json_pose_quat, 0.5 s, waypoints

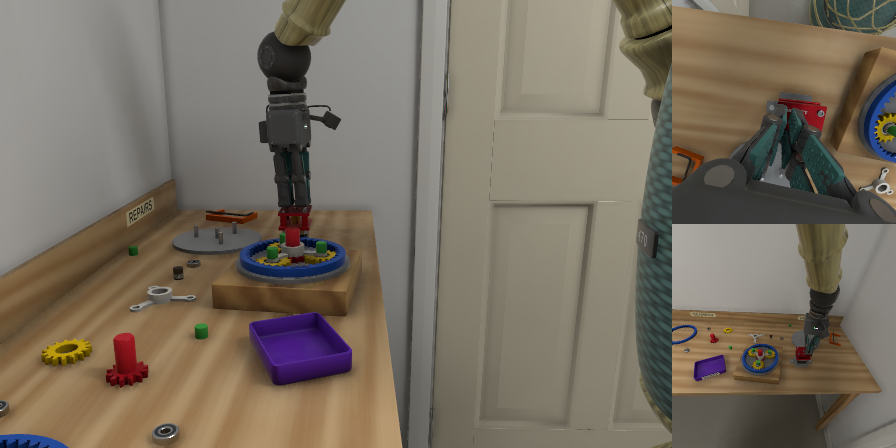R 676 -290 92, -5 0 -100, -1 100 0, 6. Camera 392 642 295, 21 -94 -25, -98 -22 0
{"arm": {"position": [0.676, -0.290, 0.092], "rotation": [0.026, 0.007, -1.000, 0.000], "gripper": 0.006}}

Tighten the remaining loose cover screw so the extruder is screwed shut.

{"arm": {"position": [0.680, -0.299, 0.092], "rotation": [0.025, 0.367, -0.930, 0.011], "gripper": 0.021}}
